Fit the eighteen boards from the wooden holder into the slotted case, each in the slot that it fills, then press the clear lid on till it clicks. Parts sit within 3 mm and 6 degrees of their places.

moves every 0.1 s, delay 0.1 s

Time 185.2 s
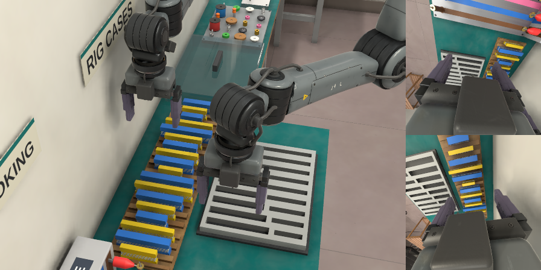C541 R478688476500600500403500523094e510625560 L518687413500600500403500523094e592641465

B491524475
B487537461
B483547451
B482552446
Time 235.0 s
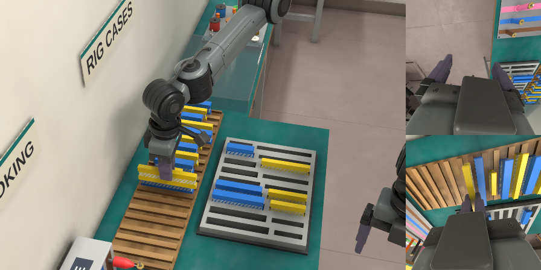C541 R489721469500600500523500597011e546643538 L583687382500600500412500548094e633643456

R544499522
R544500521
R544501521e512487536
R544501522e508486535
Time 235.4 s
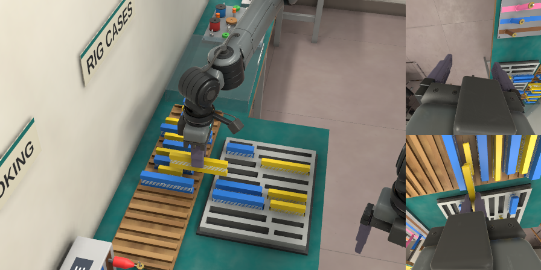C541 R508721478500600500523500597011e553637553 L583687382500600500412500548094e633643456

R544500522
R545500521
R544500522
R544500522
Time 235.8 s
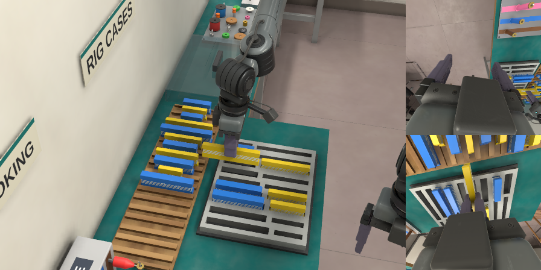C541 R528721487500600500523500597011e555631567 L583687382500600500412500548094e633644456

R544500522
R544500521
R543501521
R538506519
